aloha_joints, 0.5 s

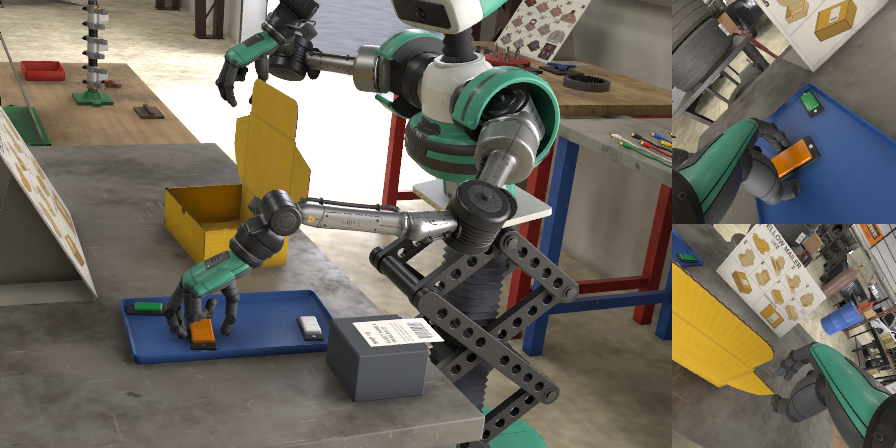R joints 95 46 -55 123 64 -109 55, 475 -143 249, 1 -14 -99, 100 8 0, 28, tips 15 26 124, 23 68 125, 6 69 125, -10 40 66, -21 40 59. L joints 66 50 -43 65 65 -59 -5, 676 401 19, 0 -1 -100, -99 15 0, 51, tips 15 -14 124, 23 -79 126, 6 -80 125, -10 -41 65, -22 -40 59. Torso joints 181. Base. Camera 1019 1712 688, -36 -87 -34, -93 35 9
[1.158, 0.870, -0.751, 1.136, 1.141, -1.038, -0.080, 0.53, 0.015, -0.014, 0.124, 0.023, -0.079, 0.126, 0.006, -0.080, 0.125, -0.010, -0.041, 0.065, -0.022, -0.040, 0.059, 1.663, 0.805, -0.955, 2.149, 1.118, -1.900, 0.968, 0.29, 0.015, 0.026, 0.124, 0.023, 0.068, 0.125, 0.006, 0.069, 0.125, -0.010, 0.040, 0.066, -0.021, 0.040, 0.059, 0.181, 0.000, 0.000, 0.000]

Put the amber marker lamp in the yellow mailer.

[1.154, 0.871, -0.752, 1.137, 1.141, -1.038, -0.081, 0.31, 0.015, -0.026, 0.124, 0.023, -0.067, 0.126, 0.006, -0.067, 0.125, -0.010, -0.041, 0.065, -0.021, -0.040, 0.059, 1.664, 0.803, -0.956, 2.148, 1.118, -1.900, 0.968, 0.29, 0.015, 0.026, 0.124, 0.023, 0.068, 0.125, 0.007, 0.068, 0.125, -0.010, 0.041, 0.066, -0.022, 0.039, 0.059, 0.181, 0.000, 0.000, 0.000]
